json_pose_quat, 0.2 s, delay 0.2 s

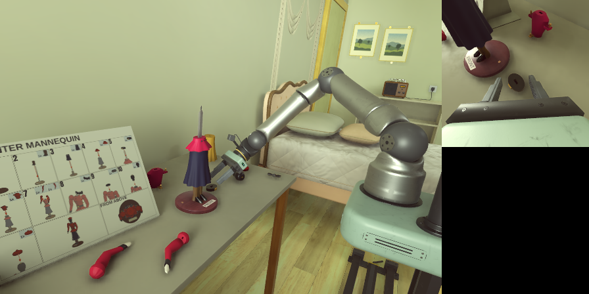R 616 52 46, 41 66 -63, 85 -53 0, 58. Base. Camera 76 945 487, 49 -82 -29, -85 -53 7
{"arm": {"position": [0.616, 0.052, 0.046], "rotation": [0.210, -0.790, -0.438, -0.375], "gripper": 0.058}, "base": [0.000, 0.000, 0.000]}

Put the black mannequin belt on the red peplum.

{"arm": {"position": [0.624, 0.065, 0.020], "rotation": [0.213, -0.785, -0.446, -0.373]}}
